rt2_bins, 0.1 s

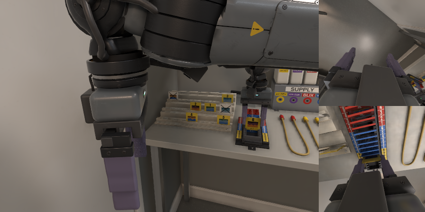R 179 -268 66, 0 0 -100, -93 36 0, 50. L 539 199 221, 0 0 -100, 0 -100 0, 94. Base. Camera 487 438 397, 4 -94 -34, -100 -2 -6

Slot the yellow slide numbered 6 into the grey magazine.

0 128 128 125 128 128 128 126 128 128 128 128 128 128 0 128 128 128
